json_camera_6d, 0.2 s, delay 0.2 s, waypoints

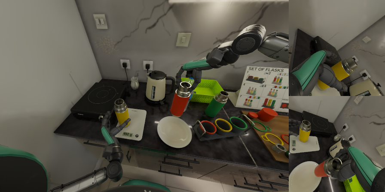R 179 -44 421, 0 74 67, -59 -54 60, 39, tips 16 20 125, 24 74 125, 5 74 125, -10 43 56, -22 42 51. L -133 106 488, 35 -63 69, 94 23 -26, 96, tips 15 12 123, 22 -105 124, 4 -106 125, -13 -107 121, -28 -105 102. Base. Head 10 40. Camera 555, -1 -74 -67
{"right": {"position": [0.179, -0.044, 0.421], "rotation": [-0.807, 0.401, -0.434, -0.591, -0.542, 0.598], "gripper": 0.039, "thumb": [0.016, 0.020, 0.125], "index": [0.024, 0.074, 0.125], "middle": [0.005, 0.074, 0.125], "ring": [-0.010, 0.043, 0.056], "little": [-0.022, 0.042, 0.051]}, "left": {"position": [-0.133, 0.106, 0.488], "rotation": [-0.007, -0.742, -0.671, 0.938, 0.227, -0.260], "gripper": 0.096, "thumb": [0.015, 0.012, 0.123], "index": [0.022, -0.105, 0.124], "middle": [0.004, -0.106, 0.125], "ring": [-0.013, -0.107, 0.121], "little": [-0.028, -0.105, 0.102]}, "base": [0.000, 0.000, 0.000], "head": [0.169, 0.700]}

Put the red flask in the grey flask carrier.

{"right": {"position": [0.269, -0.039, 0.385], "rotation": [-0.756, 0.445, -0.480, -0.654, -0.501, 0.567], "gripper": 0.023, "thumb": [0.017, 0.044, 0.118], "index": [0.022, 0.060, 0.122], "middle": [0.006, 0.063, 0.122], "ring": [-0.010, 0.043, 0.056], "little": [-0.021, 0.041, 0.052]}, "left": {"position": [-0.134, 0.107, 0.487], "rotation": [-0.006, -0.742, -0.670, 0.939, 0.227, -0.260], "gripper": 0.096, "thumb": [0.015, 0.013, 0.123], "index": [0.021, -0.106, 0.123], "middle": [0.004, -0.106, 0.125], "ring": [-0.013, -0.106, 0.121], "little": [-0.029, -0.105, 0.102]}, "base": [0.000, 0.000, 0.000], "head": [0.169, 0.699]}
